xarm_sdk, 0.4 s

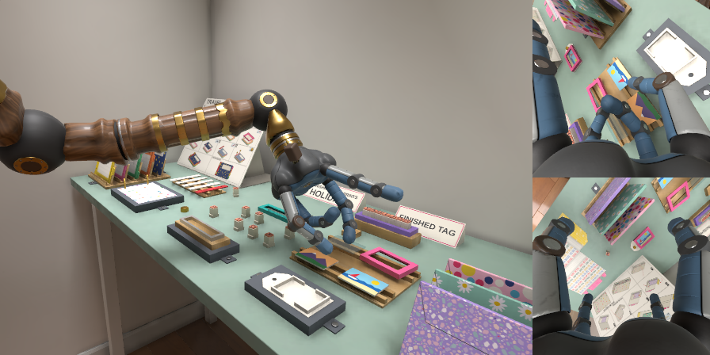R 711 -307 261, 8 19 -98, 100 1 9, 195, tips 0 -110 179, 109 0 179, 0 109 179, -109 0 179. L 702 61 69, -2 -68 -74, -100 3 0, 41, tips 0 30 179, 144 0 160, 0 -30 179, 24 0 130. Camera 239 -250 329, 66 70 -27, 73 -68 2
right.set_servo_cartesian([711.4, -307.5, 260.8, 175.0, -11.0, 91.5])
right.set_gripper_position(850)
right.move_thumb(0.0, -109.6, 178.9)
right.move_index(109.4, 0.0, 179.0)
right.move_middle(0.0, 109.4, 179.0)
right.move_ring(-109.4, 0.0, 179.0)
left.set_servo_cartesian([702.2, 60.6, 69.4, -180.0, -42.5, -91.5])
left.set_gripper_position(178)
left.move_thumb(0.0, 30.3, 179.2)
left.move_index(143.9, 0.0, 159.5)
left.move_middle(0.0, -30.2, 179.0)
left.move_ring(24.3, 0.0, 130.2)

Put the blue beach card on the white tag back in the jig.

right.set_servo_cartesian([711.5, -307.5, 260.7, 174.9, -11.0, 91.5])
left.set_servo_cartesian([702.2, 37.0, 62.0, -180.1, -42.5, -90.9])
left.set_gripper_position(177)
left.move_thumb(0.0, 30.1, 179.2)
left.move_index(146.4, 0.0, 157.6)
left.move_middle(0.0, -30.2, 179.4)
left.move_ring(24.7, 0.0, 130.2)
